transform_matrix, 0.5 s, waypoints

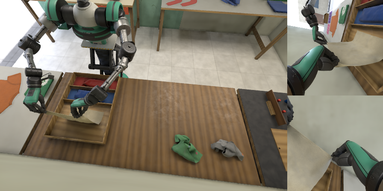R 683 -111 262, 40 16 -90, 90 8 42, 0, tips 15 48 123, 23 52 126, 5 48 126, -13 47 121, -28 49 110. L 680 112 267, 54 -21 -81, 30 95 -5, 0, tips 15 -48 123, 23 -54 127, 3 -50 127, -13 -47 121, -27 -49 110. Base. Camera 892 492 962, -47 -5 -88, -12 99 1
right matrix: -0.138 0.905 0.403 0.683 0.984 0.080 0.157 -0.111 0.110 0.418 -0.902 0.262; gripper: 0.000; thumb: 0.015 0.048 0.123; index: 0.023 0.052 0.126; middle: 0.005 0.048 0.126; ring: -0.013 0.047 0.121; little: -0.028 0.049 0.110
left matrix: -0.786 0.299 0.541 0.680 0.215 0.953 -0.215 0.112 -0.580 -0.052 -0.813 0.267; gripper: 0.000; thumb: 0.015 -0.048 0.123; index: 0.023 -0.054 0.127; middle: 0.003 -0.050 0.127; ring: -0.013 -0.047 0.121; little: -0.027 -0.049 0.110
base: 0.000 0.000 0.000

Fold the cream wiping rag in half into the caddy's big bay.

right matrix: -0.138 0.905 0.403 0.683 0.984 0.080 0.158 -0.112 0.110 0.418 -0.902 0.262; thumb: 0.019 0.075 0.108; index: 0.019 0.030 0.116; middle: 0.005 0.039 0.120
left matrix: -0.786 0.298 0.542 0.680 0.214 0.953 -0.214 0.113 -0.580 -0.052 -0.813 0.267; thumb: 0.019 -0.075 0.108; index: 0.019 -0.033 0.117; middle: 0.005 -0.038 0.120; ring: -0.013 -0.046 0.121
